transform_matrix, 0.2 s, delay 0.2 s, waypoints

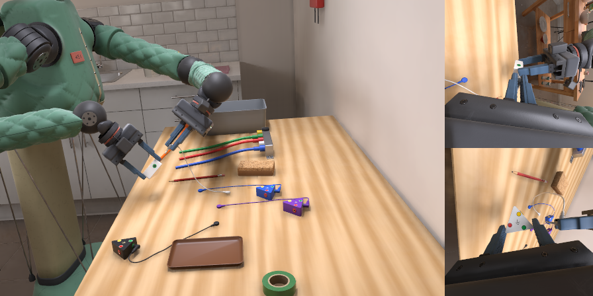R 553 -527 99, 63 18 -76, 60 50 62, 55. L 615 -493 149, -62 -41 -67, -77 19 60, 8. Camera 961 -1620 524, -17 93 -32, 99 15 -8
right matrix: -0.495 0.604 0.625 0.553 0.844 0.504 0.182 -0.527 -0.206 0.618 -0.759 0.099; gripper: 0.055
left matrix: 0.118 -0.775 -0.621 0.615 -0.892 0.192 -0.408 -0.493 0.436 0.603 -0.669 0.149; gripper: 0.008

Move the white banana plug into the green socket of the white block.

right matrix: -0.628 0.477 0.615 0.560 0.659 0.746 0.095 -0.515 -0.414 0.465 -0.783 0.096; gripper: 0.045
left matrix: 0.050 -0.826 -0.562 0.615 -0.911 0.192 -0.365 -0.489 0.409 0.530 -0.743 0.149; gripper: 0.000
